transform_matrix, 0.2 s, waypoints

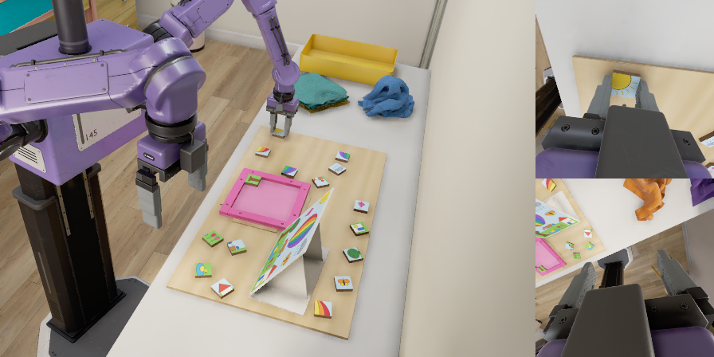R 530 -246 1254, 0 0 -100, 0 -100 0, 94. L 254 605 828, 0 0 -100, 98 20 0, 38. Base. Camera 936 -708 1781, -38 69 -62, 85 52 7
right matrix: 1.000 -0.001 0.001 0.530 -0.001 -1.000 0.000 -0.246 0.001 0.000 -1.000 1.254; gripper: 0.094
left matrix: -0.195 0.981 0.001 0.254 0.981 0.195 0.000 0.605 0.000 0.001 -1.000 0.828; gripper: 0.038
base: 0.000 0.000 0.000

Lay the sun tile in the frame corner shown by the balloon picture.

right matrix: 1.000 -0.001 0.001 0.530 -0.001 -1.000 0.001 -0.246 0.001 -0.001 -1.000 1.254
left matrix: -0.195 0.981 0.001 0.254 0.981 0.195 0.000 0.604 0.000 0.001 -1.000 0.832; gripper: 0.027
